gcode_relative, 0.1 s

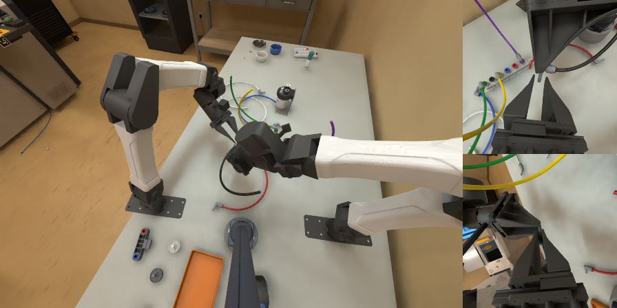R 259 29 148, 49 57 -66, -30 -60 -74, 9. L 276 49 136, -42 -64 -64, -63 71 -30, 20. Camera -74 12 599, 53 8 -85, 14 -99 -1

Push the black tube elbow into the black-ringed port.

T1 G91 G1 X5.4 Y-10.2 Z0.7 A0.3 B2.8 C-1.1 S0.0
T2 G91 G1 X-5.4 Y8.4 Z0.6 A2.0 B-3.9 C-1.2 S19.9
